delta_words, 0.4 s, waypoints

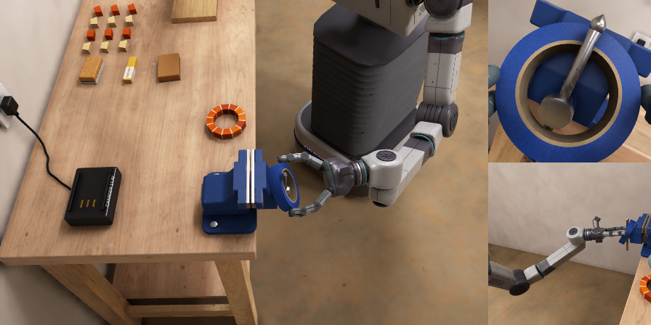R -62 648 1109, 51 7 -85, -85 12 -50, 126, tips 0 -75 146, 12 74 147, -12 74 147. L 31 911 552, -97 -8 -21, -17 -36 92, 109, tips 0 64 146, 12 -62 147, -12 -63 147. Camera 978, -7 82 56, 100 8 0

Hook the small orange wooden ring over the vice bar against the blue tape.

R right 0 tipaway 0 L right 0 open 14t500507500i500493500m500493500
